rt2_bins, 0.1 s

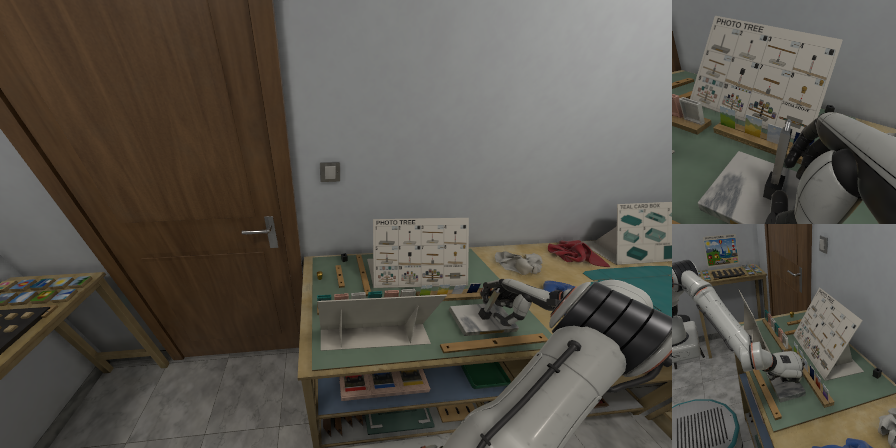R 503 -462 68, 8 43 -90, 100 -1 8, 22, tips 24 36 155, 24 98 157, 9 62 105, -14 58 92, -31 56 83. Base. Camera 30 145 775, 84 -8 -53, -9 -100 0

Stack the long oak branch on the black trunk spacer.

0 127 127 141 124 130 133 213 128 128 128 128 128 128 128 128 128 128 128 128 128 127 129 128 128 128
